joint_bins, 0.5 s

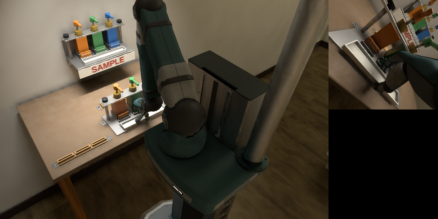R joints 106 50 138 -53 -21, -52 -393 872, -25 -10 -96, 1 -100 10, 46, tips 15 16 124, 21 77 126, 4 77 125. Torso joints 751. Base. Camera 413 369 1720, -45 -58 -67, -80 60 2

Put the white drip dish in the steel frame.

128 149 139 56 128 122 128 128 128 128 128 128 128 128 128 128 128 128 128
